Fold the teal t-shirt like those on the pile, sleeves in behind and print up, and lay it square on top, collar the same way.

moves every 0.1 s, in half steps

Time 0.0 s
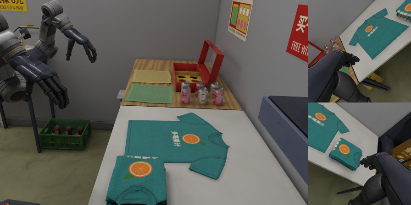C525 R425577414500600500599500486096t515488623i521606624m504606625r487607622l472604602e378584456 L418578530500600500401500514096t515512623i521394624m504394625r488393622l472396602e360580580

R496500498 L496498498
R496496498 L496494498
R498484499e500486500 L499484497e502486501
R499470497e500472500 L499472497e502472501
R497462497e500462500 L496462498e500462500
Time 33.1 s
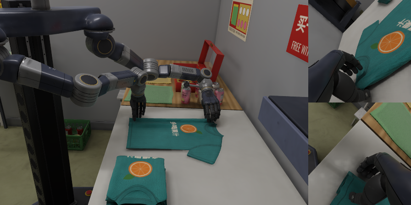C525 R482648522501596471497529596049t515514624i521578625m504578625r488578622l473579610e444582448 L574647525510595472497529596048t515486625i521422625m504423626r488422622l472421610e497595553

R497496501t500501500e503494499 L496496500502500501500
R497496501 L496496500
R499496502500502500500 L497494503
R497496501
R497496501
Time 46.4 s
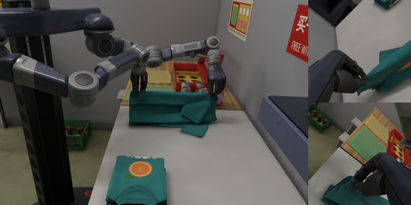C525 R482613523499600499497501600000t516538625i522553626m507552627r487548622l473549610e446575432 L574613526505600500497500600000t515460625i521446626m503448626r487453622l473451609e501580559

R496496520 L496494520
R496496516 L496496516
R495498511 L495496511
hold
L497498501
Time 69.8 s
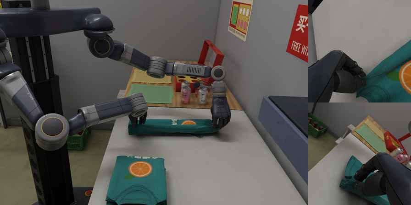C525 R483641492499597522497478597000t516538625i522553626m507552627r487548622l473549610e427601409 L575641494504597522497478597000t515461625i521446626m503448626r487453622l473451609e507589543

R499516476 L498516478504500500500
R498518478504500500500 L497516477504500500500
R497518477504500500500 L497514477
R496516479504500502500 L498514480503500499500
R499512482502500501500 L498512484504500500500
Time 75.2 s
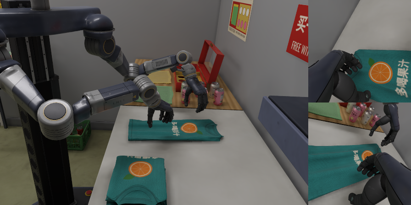C525 R508628478493599512569496572055t515512624i521582625m504582625r488582622l472585609e434587405 L550628516489599495429495571055t515488624i521418626m504418626r487418621l473416609e473606565

R534502506500528504500 L463502517495472502500e456550466
R534502508500528504500 L462504514495472502500e458550461
R535504510500526504500 L460506514497472503500e459546457
R537506511500526504500 L460506514497470503500e458544450
R538508512502526505500 L460506512497470503500e458542444
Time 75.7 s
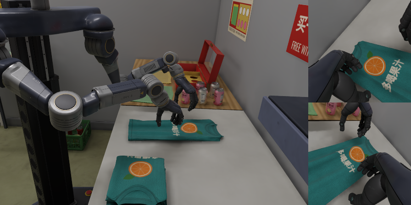C525 R519629480491599514585500552055t515512624i521582625m504582625r488582622l472585609e439584413 L539629520489599487412497548055t515488624i521418626m504418626r487418621l473416609e460620554

R536510513503526503500 L462508508497472503500e463540439
R534508512501524503500 L464508504497476501500e468534437
R528506512501520503500 L468508504497480501500e473528441
R522506509502516501500 L473508502497482501500e479520446
R517506507502512501500 L478506500497486501500e484514456
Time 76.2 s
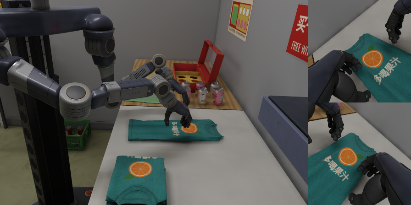C525 R528632483490598518594503533055t515512624i521582625m504582625r488582622l472585609e443581422 L531632522492598482404497527055t515488624i521418626m504418626r487418621l473416609e451629536

R510504506502508501500 L485504500497490501500e488508471
R503500503500504500500 L491502501e496504488
hold
R498498499
hold
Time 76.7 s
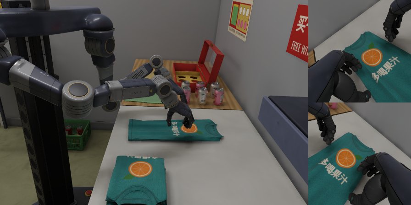C525 R530633484490598519595504530055t515512624i521582625m504582625r488582622l472585609e444580425 L529633522492598480403496523055t515488624i521418626m504418626r487418621l473416609e449630532

L496498498
R496500500
R496508500 L496508498
R496516500 L497518497
R495524502 L497524497e490506468
R495530502500502500500 L497530497503500499500e488506460
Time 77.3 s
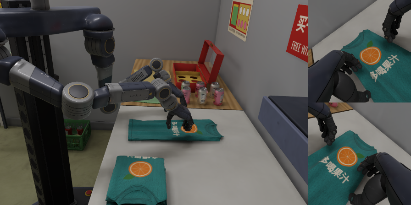C525 R530637485490598519596504529055t515512624i521582625m504582625r488582622l472585609e443582425 L529637521492598480403497523055t515488624i521418626m504418626r487418621l473416609e447631528

R495534502 L496532494e486506462
R495532502 L496532494e485504468
R495532502 L495532496e486502472
R495530502 L495530496e487502475
R495526502 L495526496
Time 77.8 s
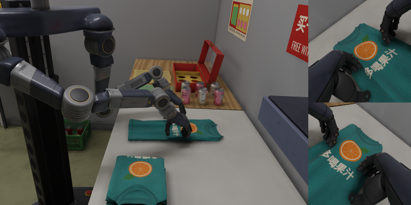C525 R529646485490598519596504529055t515512624i521582625m504582625r488582622l472585609e442586428 L528646520492598481403496523055t515488624i521418626m504418626r487418621l473416609e443632519

R496520500 L497520497
R497510501 L496512498
R497502501
hold
Rm501500500
hold
R496500500 L498500499
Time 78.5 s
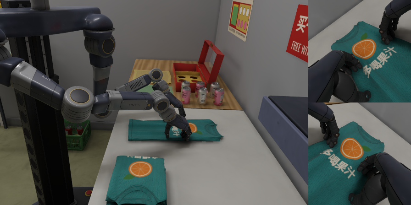C525 R529649485491598519596504529055t515512624i521582625m504582625r488582622l472585609e442587429 L528649519492598481403497523055t515488624i521418626m504418626r487418621l473416609e442632517

R496502500 L498504499
R497502501 L496506498
R497502501 L496506498m499500500
R497504501
Lr501499501
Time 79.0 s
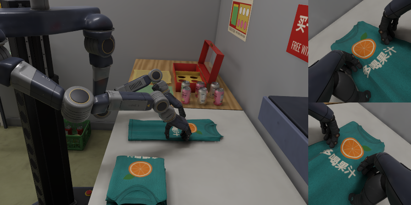C525 R529649486491598519596503529055t515512624i521582625m504582625r488582622l472585609e442587429 L528649519493598481403497523055t515488624i521418626m504418625r487418621l473416609e441632516

R496504500500500500500m499500500
L496506498
R496504500
hold
R496506500m500501501
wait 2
Rt500505500i500496500m500497501r500496500l500495500 Lt500495500i500504500m500504501r500504500l500505500
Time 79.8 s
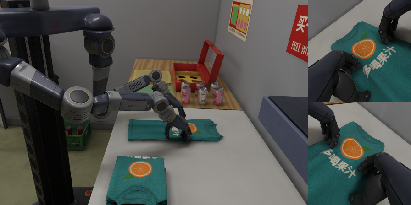C525 R529650486492598519596502529054t515512624i521582625m504581625r488582622l472585609e442588429 L528650519493598481403498523055t515488624i521418626m504418625r488418622l473416609e441632516

R496506500499500502500i500495500m500496501r500495500l500494500 Li500505500r500505499l500506500
Rt500505500i500495500m500495500r500495500l500494500 Lt500495500i500505500m500505500r500505499l500506500
Rt500504500i500495500m500495500r500495500l500494500 Lt500496500i500505500m500505500r500505500l500506500
Rt500504500i500495500m500495500r500495500l500494500 L496504500t500496500i500505500m500505500r500505500l500506500
Ri500495500r500495500l500494500 Li500506500r500505500l500505500
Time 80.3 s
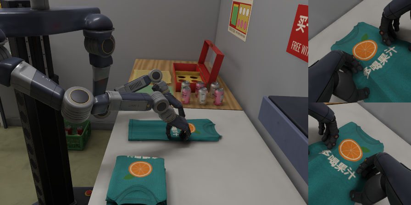C525 R530650486492598519596502529040t515519624i521573625m504575625r488574622l472574609e442588430 L528650519493598481403497523040t515481624i521426626m504425625r488425621l473427609e441632516

Rt500504500i500495500m500496501r500495500l500495500 Lt500496500i500506500m500504501r500505500l500505500
Ri500495500m500496501r500495500l500495500 L496504498i500506500m500504501r500505500l500505500
R494506500t500504500i500495500m500496501r500495500l500495500 Lt500496500i500506500m500504501r500505500l500505500
Rt500504500i500495500m500496500r500495500l500495500 L496506498t499496500i500506500m500504500r500505500l500505500
Rt500504500i500495500m500495500r500495500l500495500 Lt499496500i500506500m500504500r500505500l500505500
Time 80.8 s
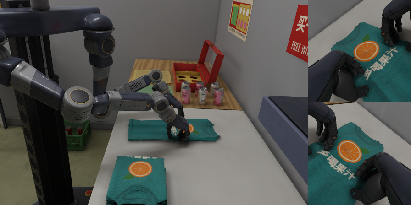C525 R530650486492598519596502529028t515524624i521565626m504569625r488567621l472566609e442588430 L528650519493598481403497523028t515476624i521435626m505431625r488433622l473434609e441632516

R494508500t500504500i500495500r500495500l500495500 Lt500496500i500506499m499504500r500505500l500505500
Rt500504500i500494500m500496501r500495500l501495500 L496504500t500496500i500506500m499503501r500505500l500504500
Rt500505500i500494500m500497501r500495500l501495500 Lt500495500i500506500m500503501r500505500l500504500
Rt500505500i500494500m500497501r500495500l500495500 Lt500495500i500505500m500503501r500505500l500504500
Rt500505500i500494500m500496501r500495500l500495500 L496506500t500495500i500506500m500504501r500505500l500505500
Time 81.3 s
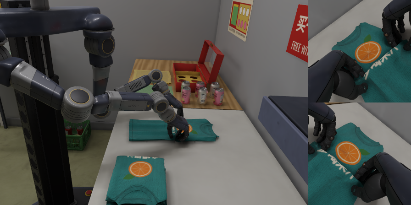C525 R530650486492598519596502529014t516530625i521557626m504562624r488559622l472558609e442588430 L528650519493598481403497523015t515470625i521443626m504437625r488440622l472441609e441632516

Rt499505500i500494500r500495500l500495500 Lt500495500i500506500m500504501r500505500l500505500
Rt499506500i500493500m500497501r500495500l500495500 Lt500494500i500507500m500504501r500505500l500505500
Rt500506500i500493499m500496501r500495500l500495500 Lt500494499i500507498m500504500r500505500l500505500
Rt500507499i500493498r500495500l500495500 Lt500493499i500506498m500504500r500505500l500505500
Rt500509499m499496500r500495500 L496504498t499497499m500504500r500505500l500504500
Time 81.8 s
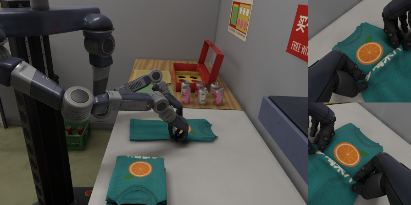C525 R530650486492598519596502529005t515533626i521551626m504556625r488552622l472550609e442588430 L528650519493598481403497523005t515468625i522451625m504443625r488448622l472449609e441632516

Rt500504499m499496500r500495500 Li499501500m500504501r500505500
Ri500498499m500496500r500495500 Lm500504501r500505500
Rm500496500 Lm500504500
Rm500495500 L496506500t500496499m500505500
R494506498 Lt501488497i500505498m500502499
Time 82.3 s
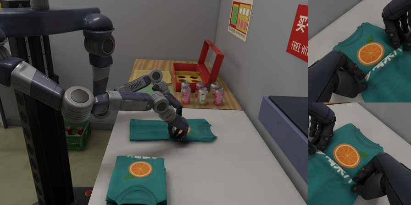C525 R530650486492598519596503529004t516531626i521548625m504550625r488547622l472549609e442588430 L528650519493598481403497523004t515468625i521451625m504448625r488453622l472451609e441632516

Rt500514496i499495498m500499499 Lt503472490i499513494m500505497
R494508498t502529489i498487494m501496497 L497504501t505460481i498521490m500508495
Rt504542480i497480490m501492495 Lt505456477i496522488m501510495
Rt505546476i496478488m501490495 L498504499
hold
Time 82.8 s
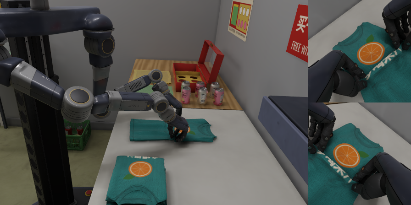C525 R529650486491598519596503529001t516534625i522549625m504550624r488547622l472549609e442588430 L528650519492598481403497523000t516465625i522449626m506450624r488453622l472451609e441632516

Li496525487
L498506499
hold
hold
R496508498
hold
L498504499
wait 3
R494504498 L498500499
R494500498 L498496499
R496492498 L500488500
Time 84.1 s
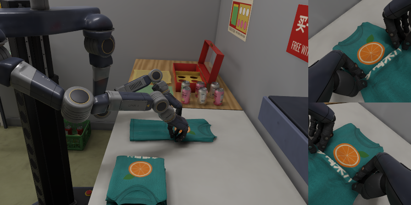C525 R529650486491598519596503529001t516534625i522550625m504551625r487548622l472549609e442588429 L528650519492598481403496523000t516465625i522449626m506450624r488453622l472451609e441632516

R496482498r500499499 L500478500
R496474498m501489494 L498474499m499509495
R496472498 L498472499
R496472498499500502500 L498472499
R498472499 L497474501
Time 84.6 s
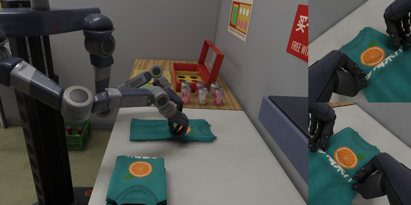C525 R529644485490598519596504528001t516535625i522550625m504551625r488547621l472549609e442586427 L528643519492598481403497523000t516465625i522449626m505449624r488453622l472451609e444632520

R498472499 L497474501
R496472498 L498472499
R496472498 L498470499497500501500
R496472498 L497472501
R498470499 L497472501500500500500
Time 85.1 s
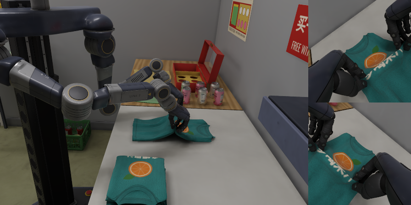C525 R529636485490598519596504528001t516535625i522549625m504551625r488547621l472549609e443583425 L528636519492598480403496523000t516465625i522449626m505449624r488453622l472451609e448632524

R498470499 L498470499
R496470498 L498470499
R496472498 L498470499
R498470499 L496470498
R496472498e504482495 L496472498
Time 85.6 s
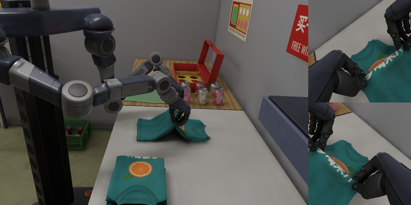C525 R529628485490598519596504528001t516535625i522549625m504551625r488547621l472549609e444580424 L528628519492598480403496523000t516465625i522449626m505449624r488453622l472451609e453630529

R496478498 L498480499
R498486499 L498486499
R498492499 L498492499
hold
R496498500
hold
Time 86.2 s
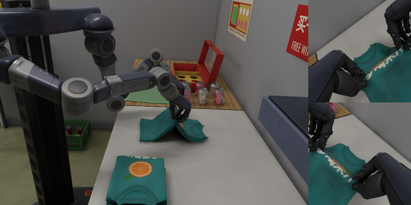C525 R529625485490598519596504529001t516535625i522549625m504551625r488547621l472549609e444578423 L529625519492598480403496523000t516465625i522449626m505449624r488453622l472451609e456630531

hold
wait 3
R498494499 L496492500
R498488499 L496488500
R496482500 L498482499
R496478500 L498478499
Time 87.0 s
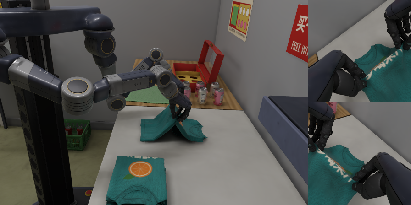C525 R529623485490598519596504529001t516535625i522549625m504551625r488547621l472549609e444577423 L528623519492598480403496523000t516465625i522449626m505449624r488453622l472451609e457629532

R498472499 L497474501
R498468499 L496470500
R496466498501498498500 L496468498
R496466498 L496468498
R496468498 L496468498
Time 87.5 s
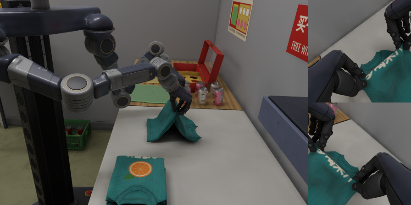C525 R529615485491598519596503529001t516535625i522549625m504551625r488547621l472549609e445574422 L528615519492598480403496523000t516465625i522449626m505449624r488453622l472451609e463626537

R496468498 L498468499
R496468498 L496470498
R496470498 L496470498
R496472498 L496470498
R496472498e504480500 L498472499e521484522
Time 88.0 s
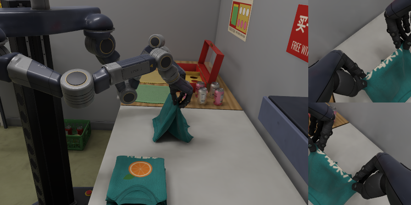C525 R529607484491598519596503529001t516535625i522549625m504551625r488547621l472549609e446570422 L528607518492598480403496523000t516465625i522449626m505449624r488453622l472451609e470623541

R496472498 L498474499e517482531
R497472497 L498474499e516478535
R497474497 L497472497e515478532
R497474497 L497474497e514478530
R496476494 L497476497e513478527
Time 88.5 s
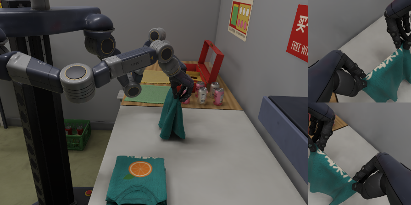C525 R529600484491598519596503529001t516535625i522549625m504551625r488547621l472549609e446566421 L528600518492598481403496523000t516465625i522449626m505449624r488453622l472451609e475617550

R496476494 L498476495e513478525
R497476497 L496476494e514478523
R495476496 L496476494e513478521
R494478493500502500500 L497476492500502500500e516478518
R495478491500504500500 L499478491500504500500e515478515
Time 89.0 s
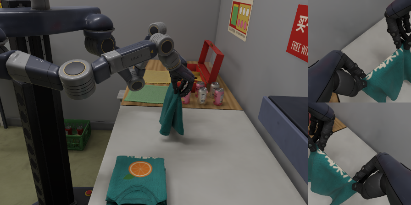C525 R529594482491598519596503529001t516535625i522549625m504551625r488547621l472549609e446563421 L528594516492598481403496523000t516465625i522449626m505449624r488453622l472451609e479610556

R494478489500504500500 L500478489500504500500e516480513
R492478488500506500500 L498478488500504500500e517480511
R490480487500506500500 L498480488500506500500e517480511
R492480488500506500500 L499480487498506499500e514480514
R492484488500506500500 L498482488499506497500e509480515
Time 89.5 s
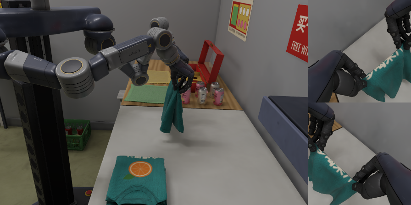C525 R528589479492598520597503524001t516535625i522549625m504551625r488547621l472549609e446560418 L529588513491598481404496528000t516464625i522449626m505449624r488453622l472451609e483604560

R493486491 L499486491501506498500e505482513
R494490493500502500500 L499490493e504484512
R493492495500502500500 L498494495e500488511
R495496496
hold
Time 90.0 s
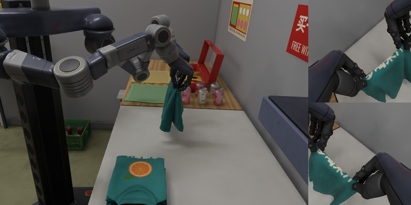C525 R527586477492598520598504521001t516535625i522549625m504551625r488547621l472549609e445559416 L529586511491598481405497531000t516464625i522449626m505449624r488453622l472451609e484600563

hold
L497498501500502500500
hold
L496498498500500500500
L496498498
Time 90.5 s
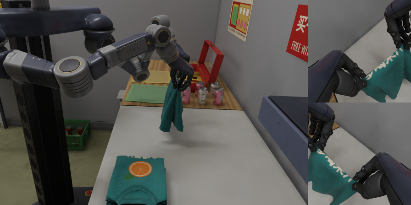C525 R527586477492598520598504521001t516535625i522549625m504551625r488547621l472549609e445559416 L529586511490598481405497531000t516464625i522449626m505449624r488453622l472451609e484600563

hold
hold
hold
hold
hold
hold
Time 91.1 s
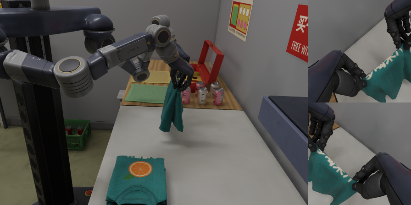C525 R527587477492598520598504521001t516535625i522549625m504551625r488547621l472549609e445559416 L529586511490598481405497531000t516464625i522449626m505449624r488453622l472451609e484600563

hold
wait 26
R496496494501504498500 L498496495500502500500e502492505
R494494489499508497500 L498494488500504500500e502486510
R492494484499508497500 L501494483501506498500e505486509
R490494478501508498500 L503492477499508497500e508484508
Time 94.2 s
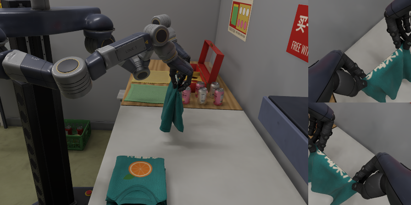C525 R527586475494598520599502517001t516535625i522549625m504551625r488547621l472549609e445559414 L530586509490598482406497534000t516464625i522449626m505450624r488453622l472451609e485598564

R487494473500510500500 L503492473498512499500e509478510
R486492470500512500500 L502492468501512498500e511474511
R485490468499514497500 L502492464499514497500e517478501
R484490461499516497500 L502490458499516497500
R481490457499518497500 L503488451499518497500
